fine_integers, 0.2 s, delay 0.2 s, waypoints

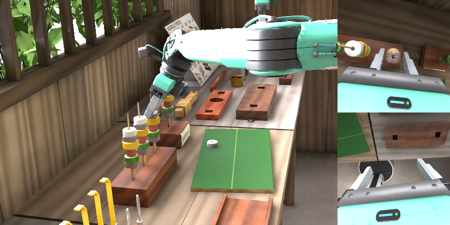R 472 -382 309, 0 0 -100, 0 -100 0, 110. L 770 66 174, 50 -6 -87, -12 -99 0, 44. Camera 476 1330 608, 18 -93 -32, -98 -17 -6
47156,-38153,30949,31414,-10,-33,11000,76968,6591,17394,30022,-1756,8014,4420

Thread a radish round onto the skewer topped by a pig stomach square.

47164,-38159,30967,31392,-17,-30,11000,75234,6828,17580,29992,-1853,8014,4420
